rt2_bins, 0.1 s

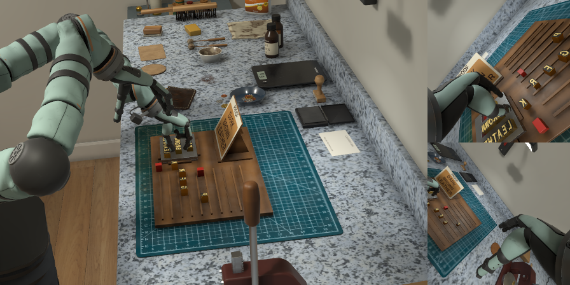R 420 -207 326, 0 0 -100, 100 0 0, 81, tips 13 -10 103, 18 89 104, 3 90 105. L 540 92 64, 0 0 -100, -99 16 0, 11, tips 13 -23 105, 13 -55 105, 5 -36 59. Base. Camera 260 -1457 952, 20 85 -49, 96 -27 -6

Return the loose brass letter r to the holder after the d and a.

0 128 128 128 128 128 128 0 128 128 128 128 128 128 128 128 128 126 114 127 128 128 127 221 128 128 128 128 128 128 128 128 128 128 128 128
